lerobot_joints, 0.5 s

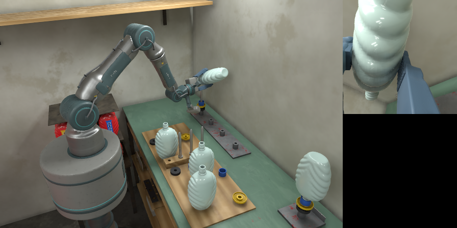R joints -19 47 110 7 -65 -117, 758 217 278, 98 21 -4, 5 -42 -91, 75. Torso joints 249. Base. Camera 66 -1010 867, 30 82 -49, 93 -37 -5
{"j1.pos": -18.6, "j2.pos": 47.5, "j3.pos": 109.5, "j4.pos": 7.0, "j5.pos": -65.0, "j6.pos": -117.5, "grip.pos": 83, "t1.pos": 249.2, "forward.pos": 0.0, "left.pos": 0.0, "turn_left.pos": 0.0}

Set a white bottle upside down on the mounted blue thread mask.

{"j1.pos": -13.3, "j2.pos": 51.9, "j3.pos": 100.7, "j4.pos": -19.5, "j5.pos": -70.7, "j6.pos": -138.7, "grip.pos": 72, "t1.pos": 249.3, "forward.pos": 0.1, "left.pos": 0.0, "turn_left.pos": 0.0}
